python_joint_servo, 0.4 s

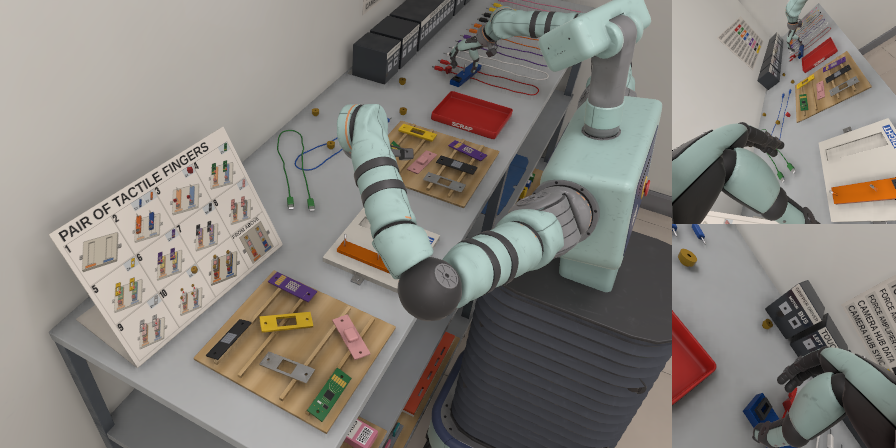R joints 30 97 -31 83 101 -47 13, 515 -592 929, 2 -16 -99, 100 -1 2, 47, tips 13 9 105, 18 69 106, 4 69 106. L joints 62 93 -23 116 144 -88 12, 422 257 1112, 0 0 -100, -50 86 0, 81, tips 13 10 103, 18 -89 104, 3 -90 105. Torso joints 210. Base. Camera 11 1097 1847, 36 -64 -68, -87 -50 1
right.servo_j([0.520, 1.686, -0.542, 1.442, 1.766, -0.824, 0.225])
right.gripper.move(0.047)
right.move_thumb(0.013, 0.009, 0.105)
right.move_index(0.018, 0.069, 0.106)
right.move_middle(0.004, 0.069, 0.106)
left.servo_j([1.081, 1.620, -0.398, 2.025, 2.518, -1.535, 0.209])
left.gripper.move(0.081)
left.move_thumb(0.013, 0.010, 0.103)
left.move_index(0.018, -0.089, 0.104)
left.move_middle(0.003, -0.090, 0.105)
torso.move(0.210)
base.move(0.000, 0.000, 0.000)

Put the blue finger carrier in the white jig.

right.servo_j([0.672, 1.501, -0.544, 1.044, 1.747, -0.923, 0.030])
right.gripper.move(0.048)
right.move_thumb(0.013, 0.010, 0.105)
left.servo_j([1.082, 1.620, -0.398, 2.025, 2.518, -1.536, 0.209])
